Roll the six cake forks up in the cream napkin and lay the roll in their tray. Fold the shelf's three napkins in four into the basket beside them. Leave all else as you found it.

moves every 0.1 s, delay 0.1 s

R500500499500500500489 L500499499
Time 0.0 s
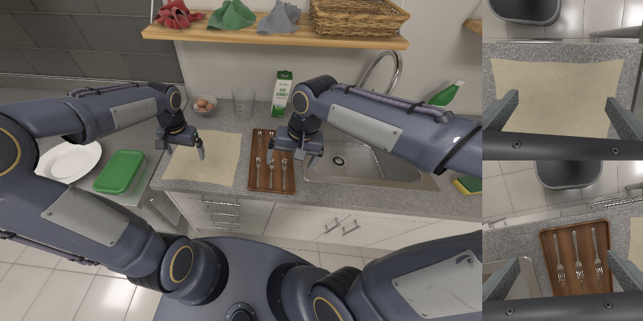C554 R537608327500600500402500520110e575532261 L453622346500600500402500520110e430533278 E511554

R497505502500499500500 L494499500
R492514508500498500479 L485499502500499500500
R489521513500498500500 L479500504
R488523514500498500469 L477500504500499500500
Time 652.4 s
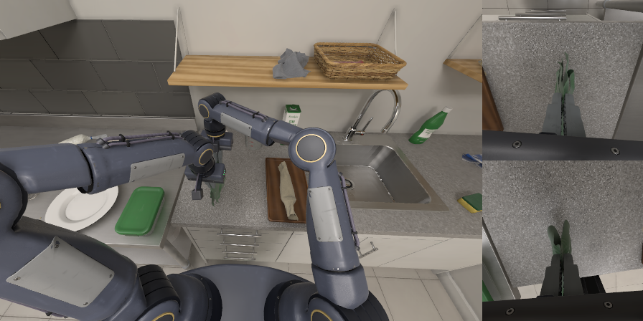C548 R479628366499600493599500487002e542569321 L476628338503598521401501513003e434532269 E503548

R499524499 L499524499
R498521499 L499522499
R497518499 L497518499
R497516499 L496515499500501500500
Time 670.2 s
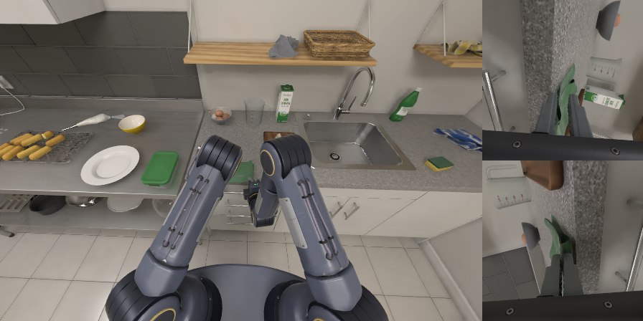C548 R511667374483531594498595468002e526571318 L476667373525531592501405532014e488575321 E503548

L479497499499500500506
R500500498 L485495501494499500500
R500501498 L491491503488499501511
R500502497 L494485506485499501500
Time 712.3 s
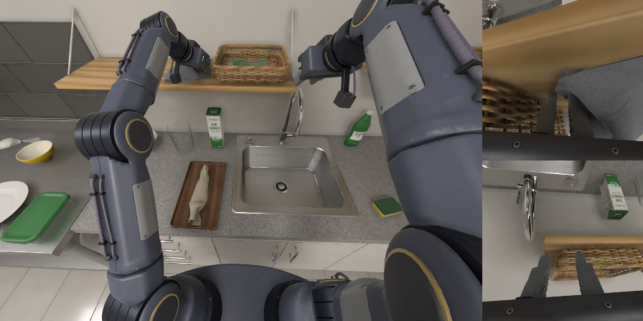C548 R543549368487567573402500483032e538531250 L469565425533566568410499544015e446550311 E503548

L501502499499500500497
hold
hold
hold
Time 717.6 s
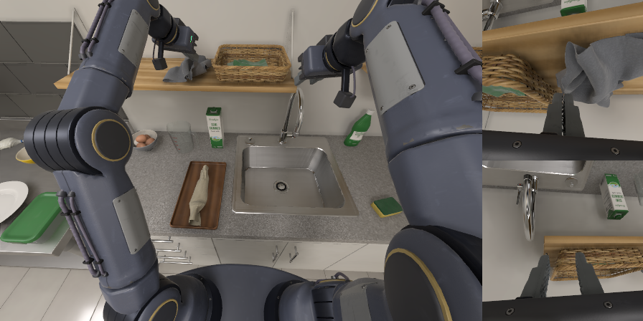C548 R543549367487567573402500483032e538531250 L463548411526566570406500535001e445541298 E503548

L499479496501495500500
L499479496501495499500
L500479496501495499500
L500480496502496500500
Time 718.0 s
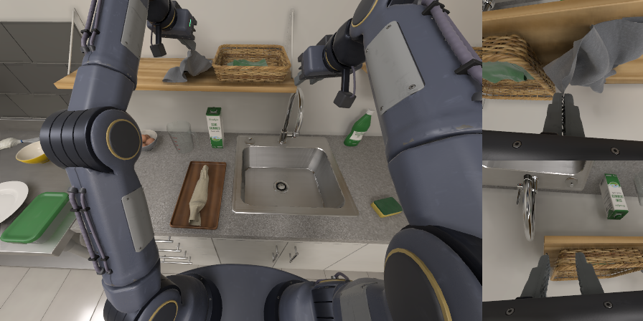C548 R543549368487567573402500483032e538531250 L463540410521565573404500528001e448542300 E503548

L500488497
L500495498500499500500
hold
hold
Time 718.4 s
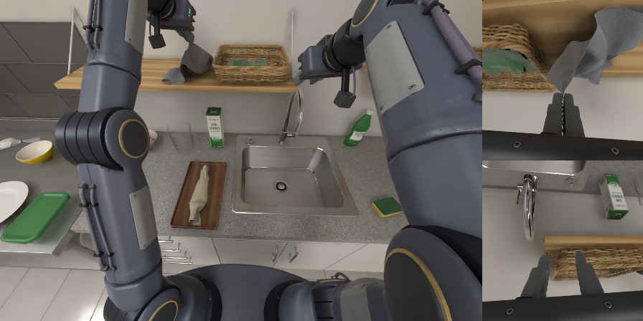C548 R543549367487567573402500483032e538531250 L463535409519564574403500525001e450543302 E503548

hold
hold
B499503500
B498513500
B496527500
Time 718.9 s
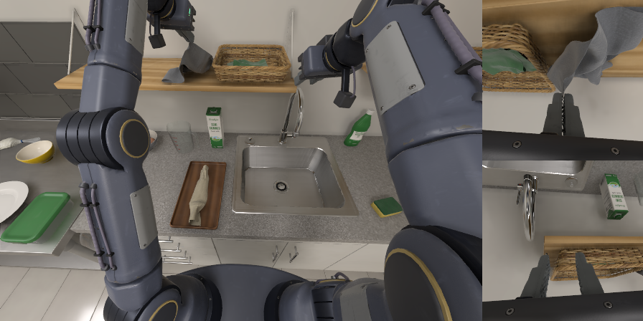C548 R543549367487567573402500483032e538531250 L463535409519564574403500525001e450544302 E503548

B494540500
B492550500
B491557500
B490560500
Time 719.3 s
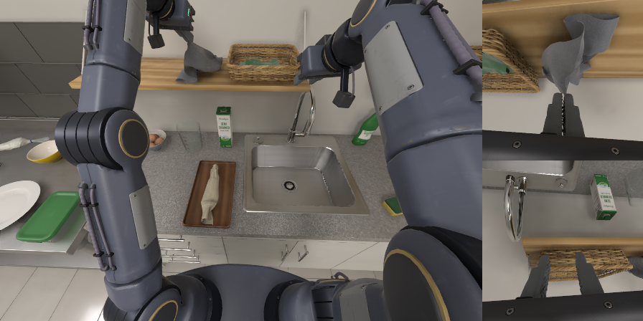C548 R542549367487567573402500483032e537531250 L462535409519564574403500525001e449543302 E503548

B490561501
B491556501
B492550500
B494539500
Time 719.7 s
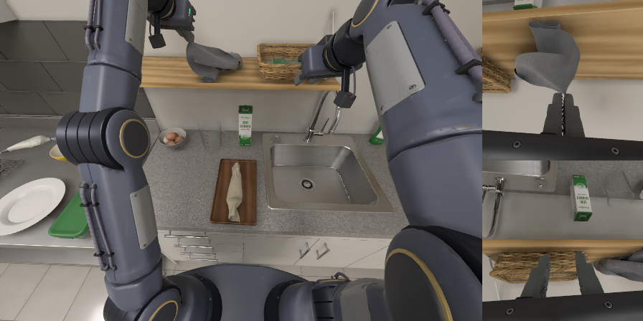C548 R543549367487567573402500483032e539531250 L463535409519564574403500525001e451544302 E503548

L503499498 B496526500
B498512500
hold
hold
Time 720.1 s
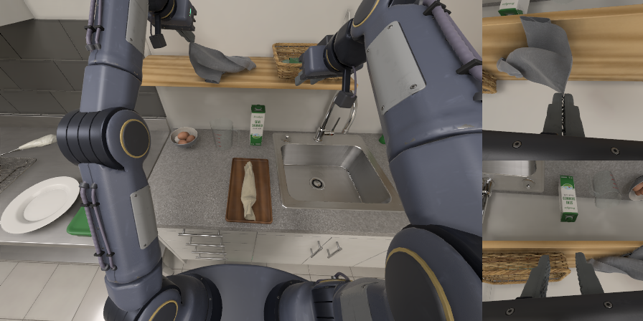C548 R543549368487567573401500483032e540531250 L464536409519564574403500525001e451543302 E503548

hold
hold
hold
hold
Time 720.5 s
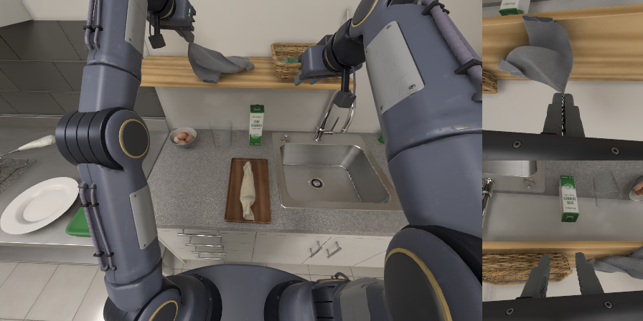C548 R543549367487567573402500483032e538531250 L463535409519564574403500525001e450543302 E503548

hold
L500487498504499499500
L500476498508498498500
R500499498 L499471497510497498500
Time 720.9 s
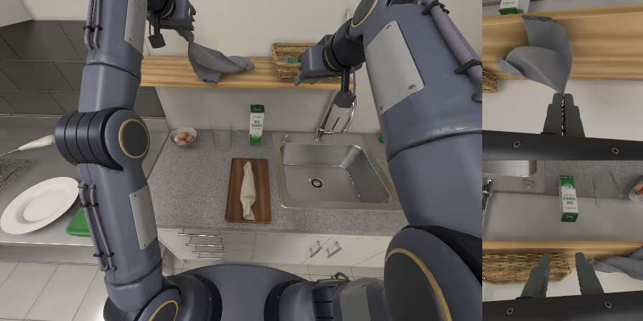C548 R543549367487567573402500483032e538531250 L463534409519563575403500524001e450543302 E503548

L499474497509497498500
L499476497509498498500
L498478498510498498500
L497482497510497498500
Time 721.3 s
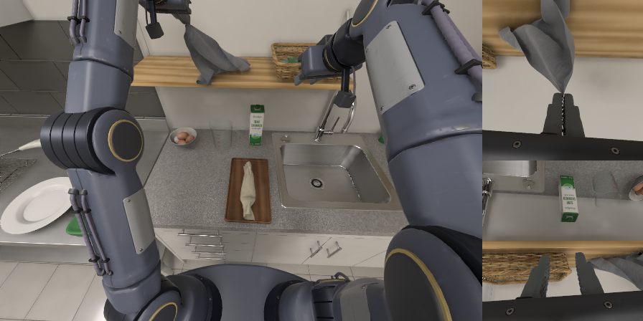C548 R543549367487567573402500483032e538531250 L462523409518552584402500521001e449541298 E503548

L497484496509497498500
L493487496507497499500
L488490497505497500500
L481492497504497500500
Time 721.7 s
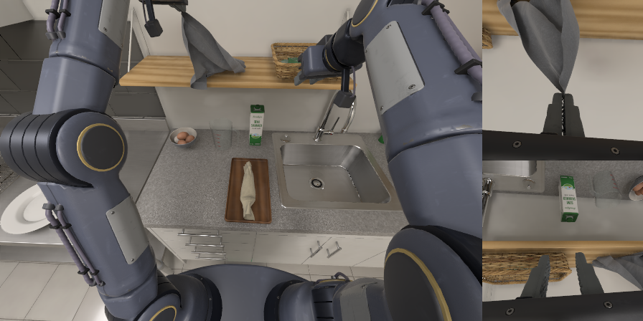C548 R543549368487567573402500483032e538531250 L461516408516540590401500517001e447537291 E503548

L477493497503497499500
L475494497503497499500
L476496498502497500500
L476499499500497500500
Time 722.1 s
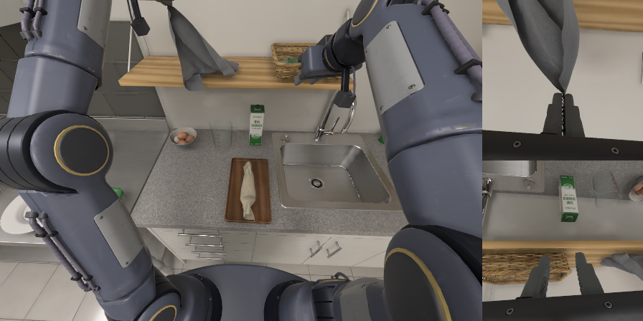C548 R543549368487567573402500483032e538531250 L452514408512536593401500513001e444536288 E503548

L479502499498497500500
L480505499497497500500
L480508499497497501500
L480510499497497501500
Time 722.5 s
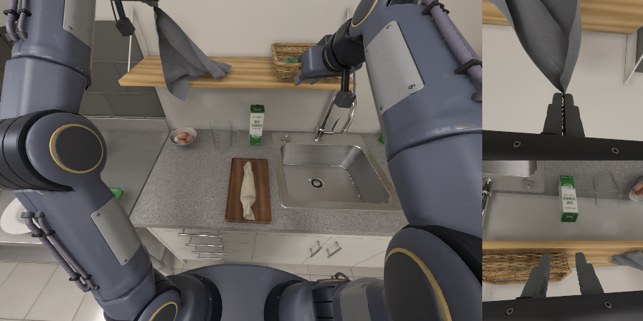C548 R543549368487567573402500483032e538531250 L442515408508537592400500509001e442537289 E503548

L480513499496497500500
L480515499496498500500
L481516500497498500500
L489510499
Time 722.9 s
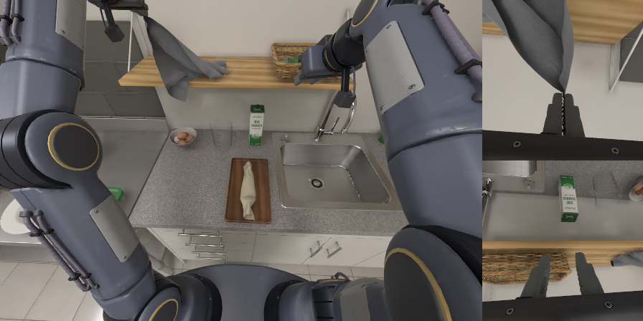C548 R543549368487567573402500483032e538531250 L433520408505542590400500505001e439537289 E503548

L497503499
hold
hold
L501499498
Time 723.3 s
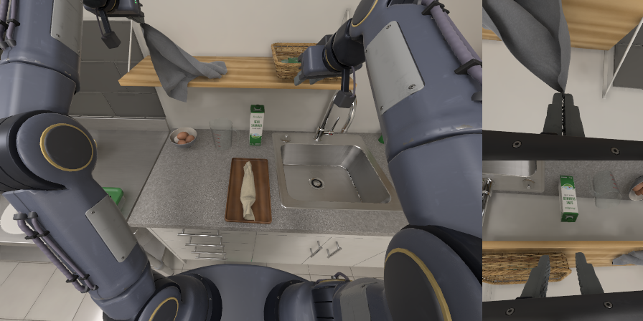C548 R543549368487567573402500483032e538531250 L430523408504543590400500504001e438537289 E503548

hold
hold
hold
hold
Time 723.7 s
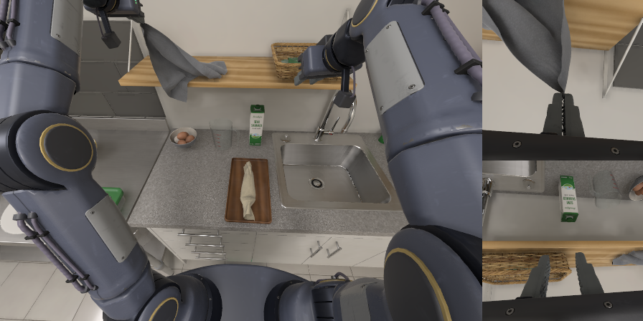C548 R543549368487567573402500483032e538531250 L430523408504543590400500504001e438537288 E503548

hold
hold
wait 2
R485506501504497501503
R469514504508493503505
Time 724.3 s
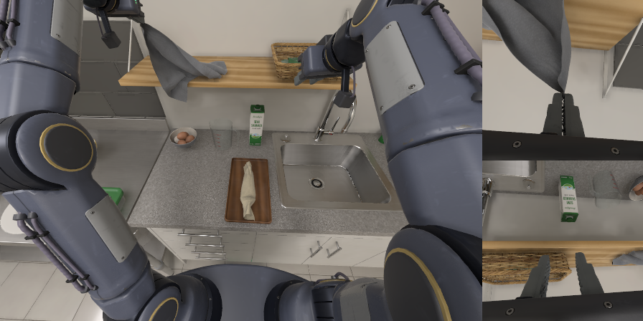C548 R543549368487567573402500483032e538531250 L430523408504543590400500504001e438537288 E503548

R462517505510492504500
R462516505510492504500
R462516506510492503500
R462516506511491503505
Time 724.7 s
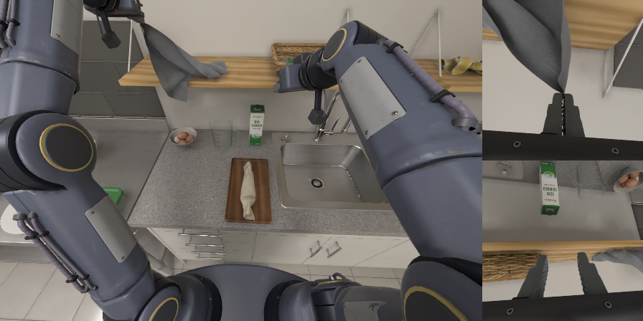C548 R528556370476557579404498472037e540530246 L430523408504543590400500504001e438537289 E503548

R463515506510491504500
R463515506510492504500
R462516507510492503500
R464515506510492503504e521499524
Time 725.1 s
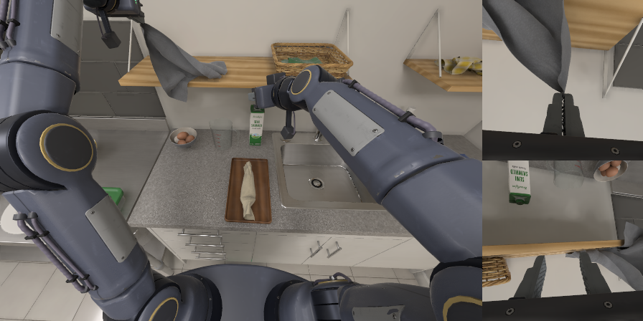C548 R511563374464543583408499460042e546530248 L430523408504543590400500504001e438537289 E503548

R474510504507493503500e519500522
R484506502504496503500
R489504502503497502500
R489504502503497502500
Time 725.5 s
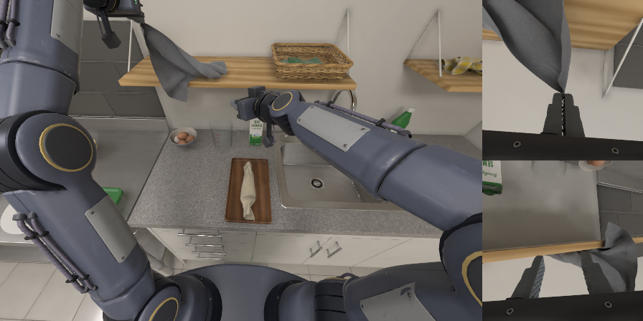C548 R500568376455533583412500452046e554530256 L430523408504543590400500504001e438537288 E503548

R490504502502497502500
R490505501502498502500
R489503500502498502503
R488503501503497502500
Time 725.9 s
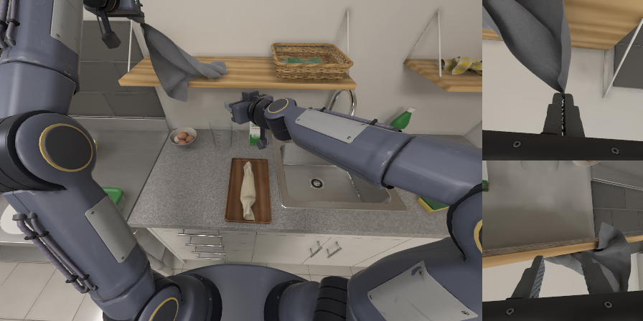C548 R495571377451529582414499449046e562531264 L430523408504543590400500504001e438537288 E503548

R486503502503496502500
R486504504503496503500
R484503504504496503500
R484505504504496503500
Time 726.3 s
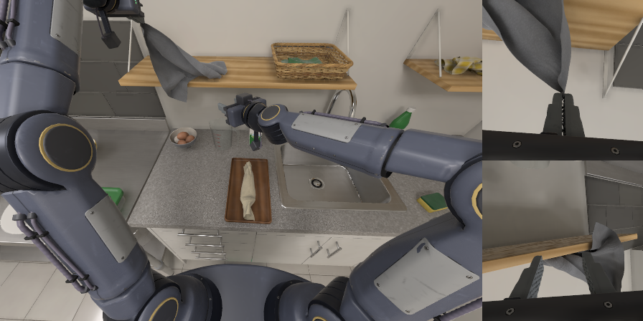C548 R490572379447524581416499446049e569534274 L430523408504543590400500504001e438537288 E503548

R477508506505495504500
R468512511507493505504
R463514515508492506500
R462514516509491507500
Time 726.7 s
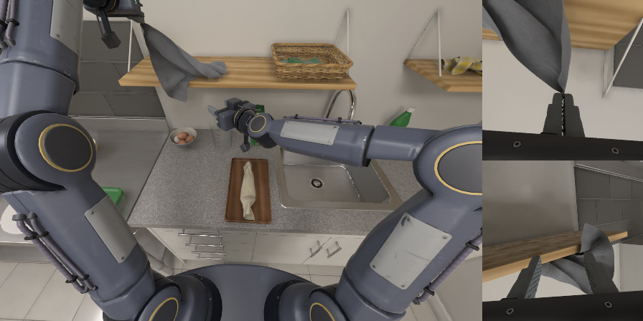C548 R480576383440515579420499440053e572542290 L430523408504543590400500504001e438537288 E503548

R462513516509491507500
R464514517508492506500
R474510511506494504500
R489505504503497502503
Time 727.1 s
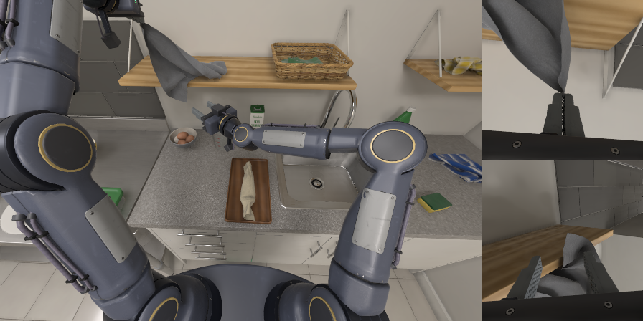C548 R464582391430500572428499430053e571560313 L430523408504543590400500504001e438537288 E503548

hold
hold
hold
hold
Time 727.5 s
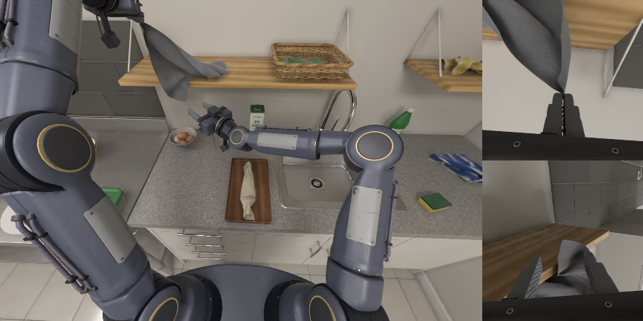C548 R461584392428497570430500428053e570565317 L430523408504543590400500504001e438537288 E503548

hold
hold
R497502503503494505497
R495505508506488509494
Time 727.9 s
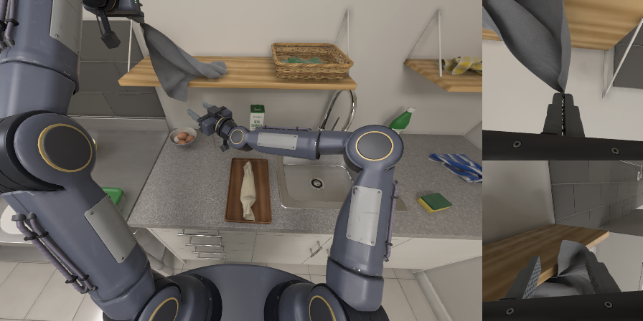C548 R461584392428497570430500428056e570565317 L430523408504543590400500504001e438537288 E503548

R497507512507487511500
R497503509507487511491
R497500505506489509500
R497499504505491508500
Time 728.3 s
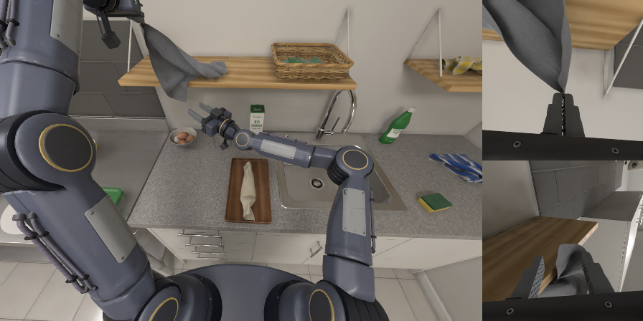C548 R458586395419481555445498417047e576598329 L430523408504544590400500504001e438537288 E503548

R497498504505492507500
R498501506504492507497
R497502505505490508500e440569488
R493499502506489509500e447538490
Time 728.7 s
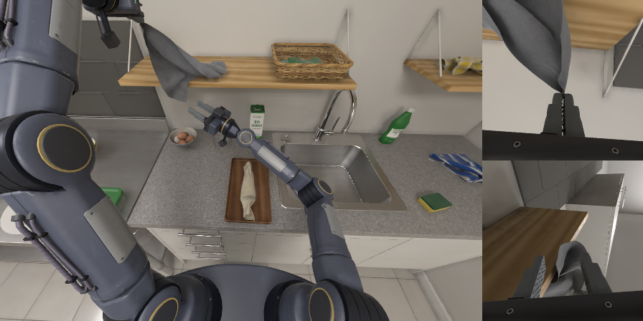C548 R456586399415469543456498410044e564636331 L430523408504543590400500504001e438537288 E503548

R490497502504493507500e467509497
R488492503502497504495e483491503
R486490504e487484506
R485490504e487483506
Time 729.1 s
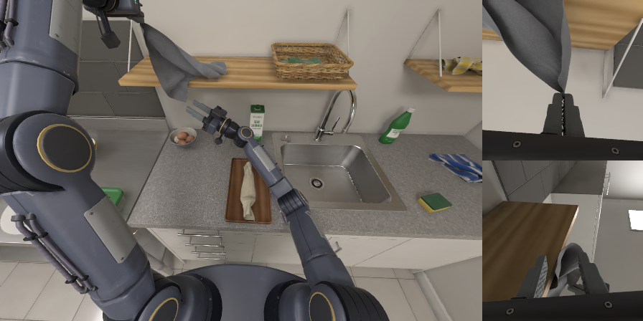C548 R452586400414459531466500406039e549644329 L430523408504543590400500504001e438537288 E503548

R488491503e489487503
R492493502e491491502
Re495496501
R500498499500501500497
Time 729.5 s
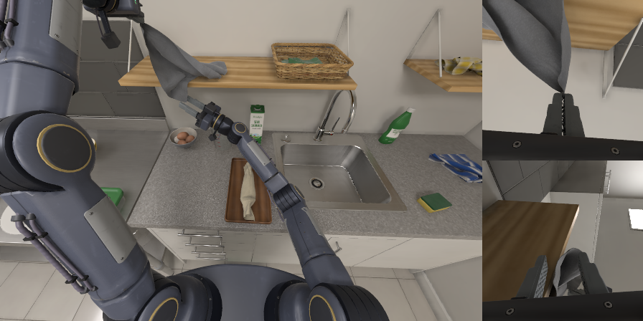C548 R447583402414459531466500406039e544639330 L430523408504543590400500504001e438537288 E503548

hold
hold
hold
R501499498500500500491
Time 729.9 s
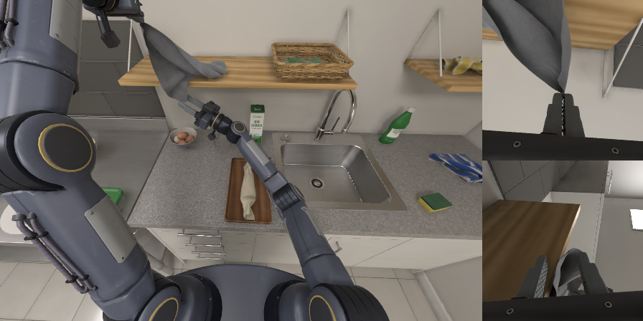C548 R446582403415459532465500406038e544639330 L430523408504543590400500504001e438537288 E503548

hold
R501499499500500500493
hold
R501499498500500500493
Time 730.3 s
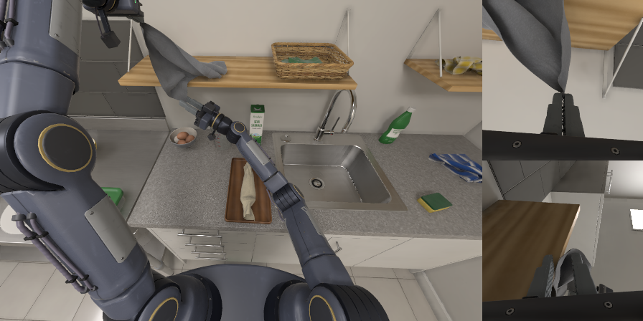C548 R446582403414459532465499406022e544638330 L430523408504543590400500504001e438537288 E503548

hold
hold
R501499499501500500494
hold
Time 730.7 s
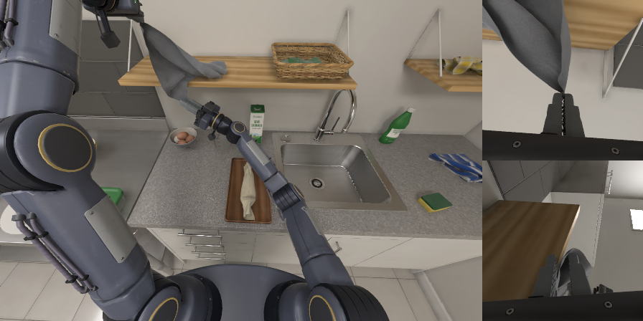C548 R446582402414459532465499406015e544638330 L430523408504543590400500504001e438537288 E503548

hold
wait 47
R502498499500500500495
hold
hold
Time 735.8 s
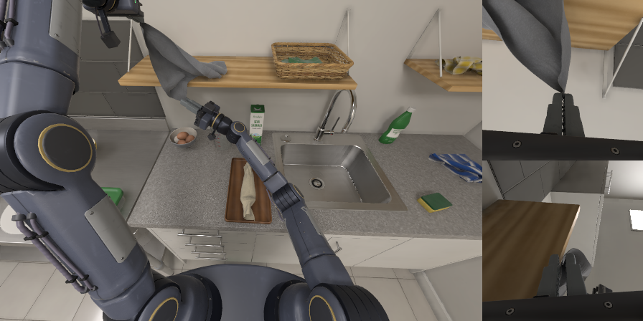C548 R446582403414459532465500406008e544638330 L430523408504543590400500504001e438537288 E503548

hold
hold
hold
R501499498
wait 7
R502499498
hold
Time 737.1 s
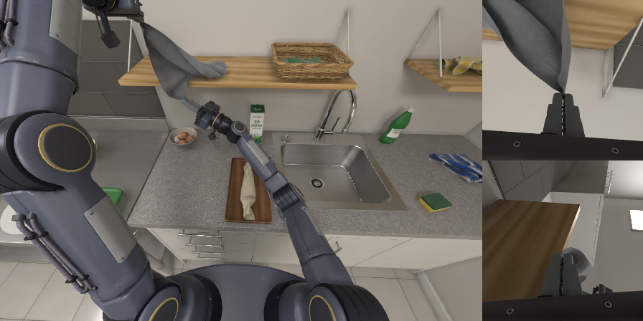C548 R446582403414459532465500406002e544638330 L430523408504543590400500504001e438537288 E503548

hold
hold
R505496492498503496500 L499501497499500500500
R509493486496506493500 L497502495
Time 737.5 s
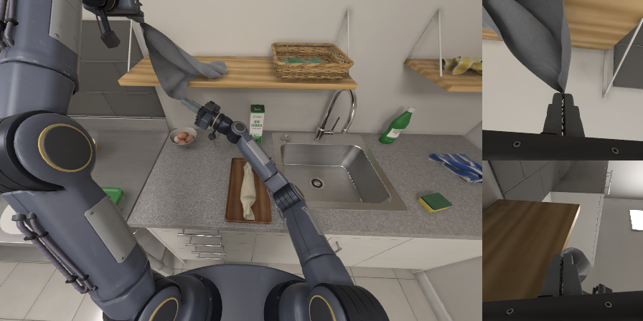C548 R447582402414460532465500406002e544638330 L430523408504544590400500504001e438537288 E503548

R511490482496508492500 L496503493499500501500
R510490482496508492500 L496503492499500501500
R509492483496508491500 L495504492
R510492486495508491500 L495503492499500500500
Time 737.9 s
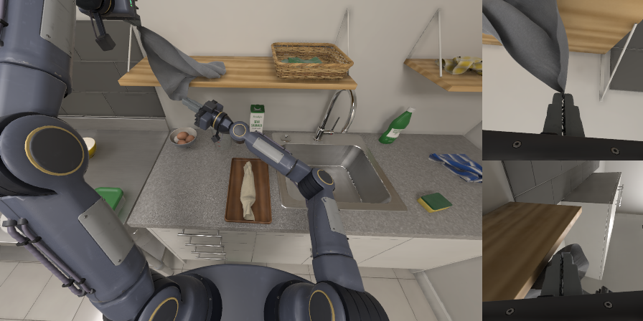C548 R450578395415472544454499411002e564621333 L428525406504545589400500504001e437537286 E503548

R512491488495508491500 L494503492
R512489489495508491500 L494504492498499500500
R512488490494508491500 L493504492498499500500
R512485490493508491500 L493504491497500500500
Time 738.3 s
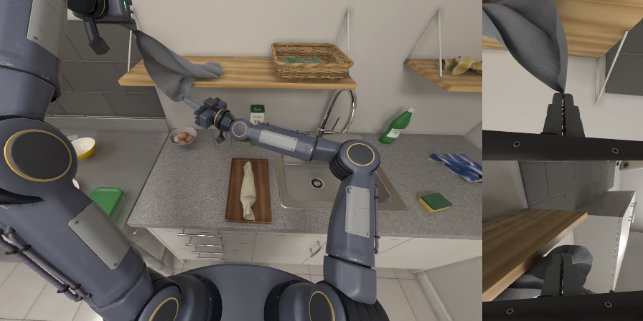C548 R455575391418487555444499417002e574584326 L425527403503547588400500504001e435536283 E503548

R512483491493508491500 L492504490497500500500
R513481492493508491500 L492504489497500500500
R513479492492508491500 L491504489497500500500
R513479492492508491500 L492503489497500500500
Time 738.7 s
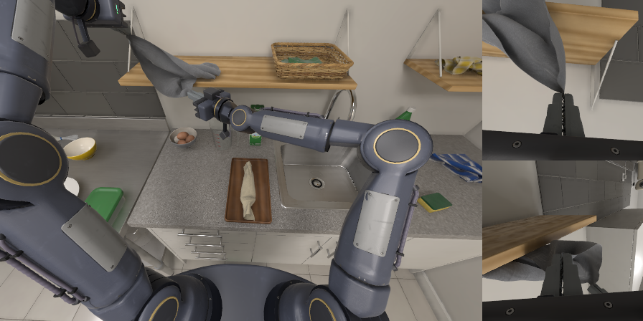C548 R460568388424503565435499424002e570555308 L421529399504551586400500504001e434536281 E503548

R512478492493507492500 L492503489
R512479493493507492500 L493504488498500501500
R512482493493507493500 L493503488497500501500
R511481493493508492500 L494503488497500500500
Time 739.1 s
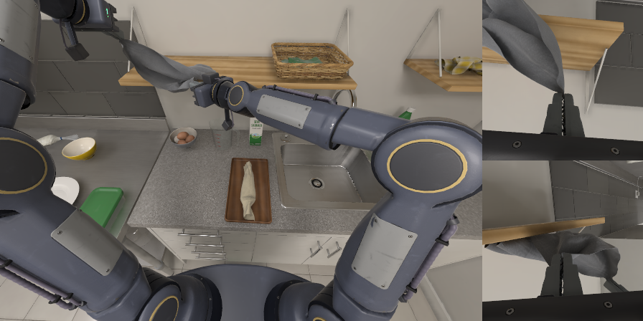C548 R465559385432519571428499431002e558538287 L418531395503554584400500504001e432535278 E503548

R511482493493508492500 L494503487497499500500
R509481491493508493500e475493474 L494504485497499500500
R509483491492508495500e480496481 L496504484497500500500
R509484491492508495500e481498485 L496504484
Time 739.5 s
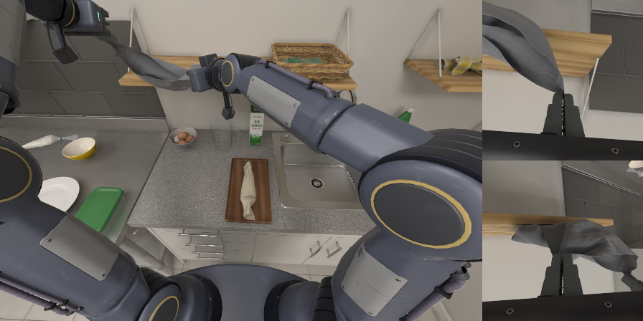C548 R468551381443533575421499439002e546533272 L415533390503558582400500504001e431535275 E503548

R508484490492508495500 L496504484497500500500
R508483489492508495500 L496503483497500500500
R507484489492508495500 L496503482497500501500
R506484489492508495500 L496503481497500501500
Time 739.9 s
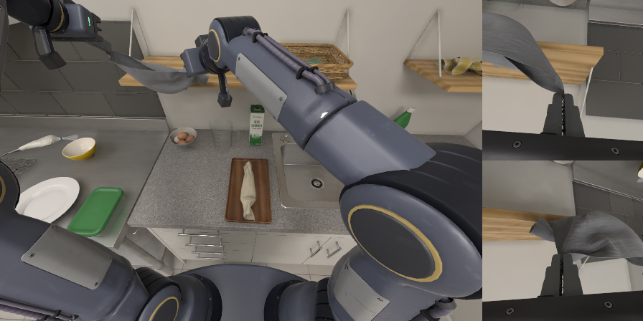C548 R471545378454546576414498449002e539532267 L412535384503561579400500504001e429534270 E503548

R505485489492508495500 L497503481497500500500
R505485489492508495500 L497504480497500500500
R503490491494505496500 L498503485498500500500
R503495495 L500501492
